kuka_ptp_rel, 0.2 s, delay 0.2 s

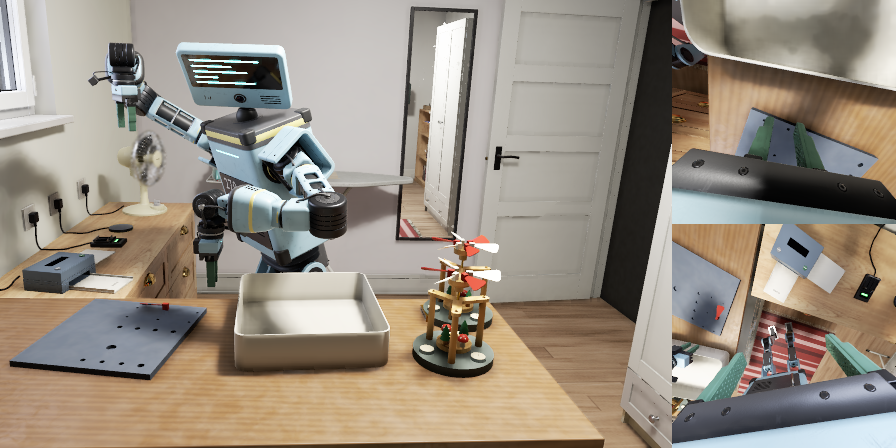R joints 138 28 -78 90 -60 114 -109, 412 -132 490, 0 0 -100, 0 -100 0, 110. L joints 65 75 -55 131 78 -92 21, 341 341 126, 0 0 -100, 52 85 0, 29. Torso joints 474. Base. Camera 871 1632 666, -56 -78 -27, -82 58 3

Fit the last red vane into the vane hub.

R: PTP_REL {A1 0.03, A2 -0.04, A3 0.01, A4 0.06, A5 0.05, A6 -0.02, A7 0.11}
L: PTP_REL {A1 1.69, A2 -9.15, A3 -2.00, A4 -6.54, A5 -3.32, A6 -1.59, A7 -1.86}
